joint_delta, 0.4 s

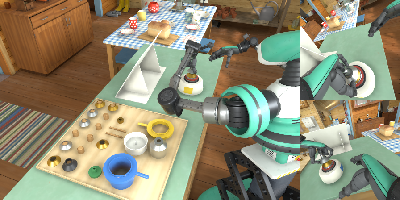R joints 67 37 -39 84 -84 63 -161, 612 -72 139, -28 71 -65, 92 39 4, 96, tips 15 -12 123, 21 106 124, 4 106 125, -13 107 122, -28 104 102. L joints 81 39 -53 97 61 -85 41, 596 112 123, -14 -14 -98, -98 17 12, 33, tips 16 -13 111, 16 -76 107, 6 -46 62, -10 -43 56, -22 -42 51. Torso joints 165. Base. Camera -422 748 858, 73 -27 -63, -35 -94 0

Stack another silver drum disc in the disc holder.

R499501501501501500500500t500500500 L458512512500516546495485t501485497i502514495m500500501r500500500l500500500 B500500500
